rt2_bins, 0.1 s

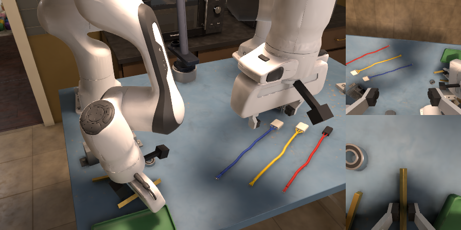R 472 -375 14, -6 25 -97, 97 24 0, 14. L 598 -119 252, 0 0 -100, 0 -100 0, 80. Camera 927 -505 609, -71 35 -61, 44 90 0

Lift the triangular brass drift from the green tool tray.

0 128 128 128 128 128 128 218 128 128 128 128 128 128 0
